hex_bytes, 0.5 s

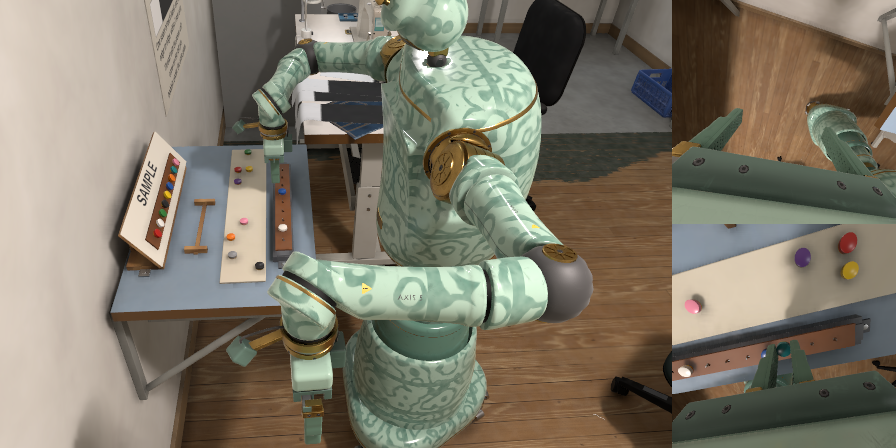R -129 798 1150, 1 100 0, -9 0 100, 19. L -16 656 421, 0 100 0, -12 0 99, 110. Base. Camera 1712, 2 64 77, 100 -3 0

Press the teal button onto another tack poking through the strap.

7A69AD808800800800FFB800800800800800800000800800800
